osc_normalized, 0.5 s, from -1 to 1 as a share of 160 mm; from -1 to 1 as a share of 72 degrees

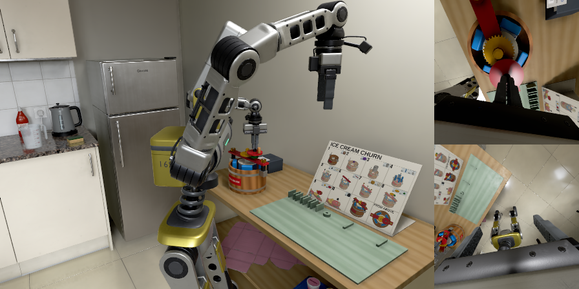R 390 -104 575, 0 0 -100, 0 -100 0, 110. L 174 516 240, 1 1 -100, 97 26 1, 4. Base. Camera 256 -942 712, -18 94 -30, 98 18 -2

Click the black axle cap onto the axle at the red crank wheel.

[0.000, 0.000, 0.000, 0.000, 0.000, 0.000, -1.00, -0.001, -0.004, 0.094, 0.000, 0.000, 0.000, 0.87, 0.000, 0.000, 0.000]
